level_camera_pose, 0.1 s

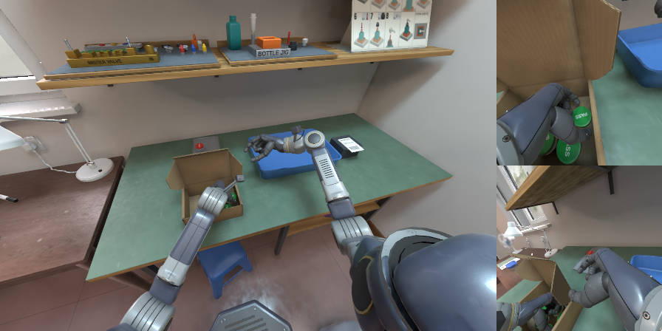R 7 421 497, -79 52 -32, -46 -18 87, 23, tips 15 20 124, 15 73 125, 6 43 74, -10 40 66, -21 39 59. L -76 588 422, 36 91 23, 53 0 -85, 36, tips 15 -12 124, 15 -82 125, 6 -44 74, -10 -40 66, -21 -39 60. Base. Head -16 44. Camera 622, 0 70 72, 100 0 0
R502605374421552468454482587023t500500500i500500500m500500500r500500500l500500500 L481647355536591523553500415036t500500500i500500500m500500500r500500500l500500500 B500500500 E500500

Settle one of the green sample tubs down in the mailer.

Ri500500499m499500500r500501500 L481649355l500500499
